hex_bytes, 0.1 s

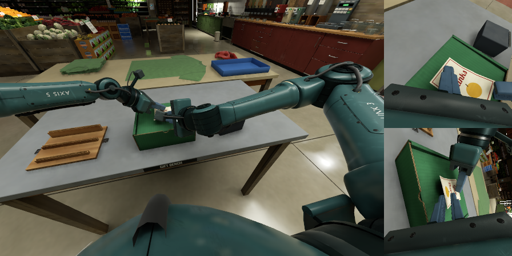R -85 291 371, -57 48 67, -10 -85 52, 13. L -129 311 460, 61 63 48, 62 0 -78, 0. Base. Head -13 43. Camera 416, 0 68 73, 100 0 0

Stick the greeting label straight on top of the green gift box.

74C82D76E7F27E78588A380D8247DE800800800FFF800800800800800
